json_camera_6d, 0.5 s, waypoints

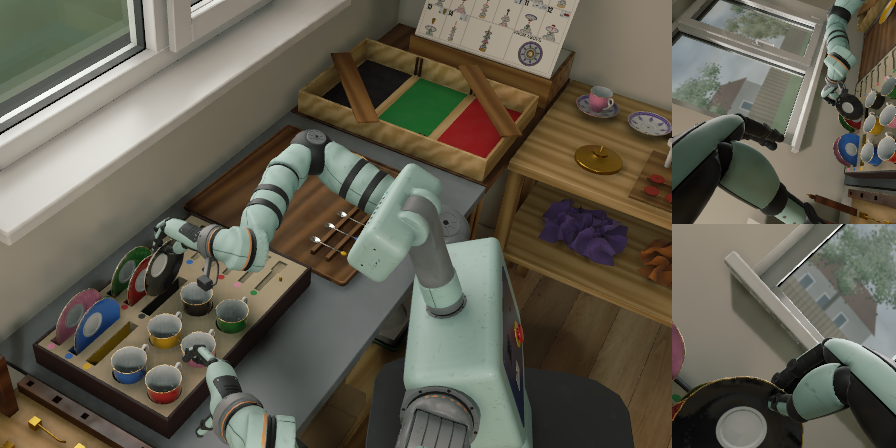R -331 44 1605, -59 38 71, -63 -77 -12, 0, tips 11 34 104, 21 43 106, 4 43 104. L -187 230 1158, -59 34 73, 15 94 -32, 81, tips 13 10 103, 18 -89 104, 3 -90 105. Camera 1259, 7 -77 -64
{"right": {"position": [-0.331, 0.044, 1.605], "rotation": [-0.498, 0.518, -0.696, -0.633, -0.765, -0.116], "gripper": 0.000, "thumb": [0.011, 0.034, 0.104], "index": [0.021, 0.043, 0.106], "middle": [0.004, 0.043, 0.104]}, "left": {"position": [-0.187, 0.230, 1.158], "rotation": [0.793, 0.079, 0.605, 0.149, 0.936, -0.318], "gripper": 0.081, "thumb": [0.013, 0.010, 0.103], "index": [0.018, -0.089, 0.104], "middle": [0.003, -0.090, 0.105]}}

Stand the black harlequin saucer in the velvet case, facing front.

{"right": {"position": [-0.335, 0.061, 1.617], "rotation": [-0.521, 0.508, -0.686, -0.638, -0.765, -0.083], "gripper": 0.000, "thumb": [0.014, 0.058, 0.092], "index": [0.018, 0.034, 0.102], "middle": [0.004, 0.032, 0.098]}, "left": {"position": [-0.187, 0.230, 1.158], "rotation": [0.793, 0.080, 0.604, 0.149, 0.936, -0.319], "gripper": 0.081, "thumb": [0.013, 0.010, 0.103], "index": [0.018, -0.089, 0.104], "middle": [0.003, -0.089, 0.105]}}
